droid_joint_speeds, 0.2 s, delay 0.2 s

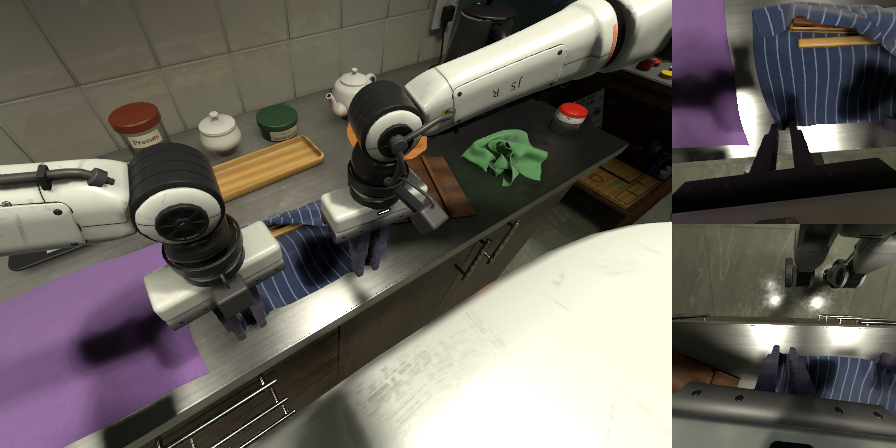R joints 114 56 -122 131 -88 72 78, 337 -225 923, 0 0 -100, 12 99 0, 18. L joints 100 8 -104 106 96 -75 -81, 344 -25 923, 0 0 -100, 6 -100 0, 20. Torso joints 382. Base. Head -32 50. Camera 135 -41 1346, 54 -34 -77, -53 -85 0

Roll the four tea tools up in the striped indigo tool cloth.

[-0.01, -0.02, 0.01, -0.02, 0.03, 0.01, -0.01, 0.90, 0.00, 0.01, -0.01, 0.02, -0.02, 0.01, 0.02, 0.88, 0.000, 0.000, 0.000, 0.00, 0.00, 0.00]
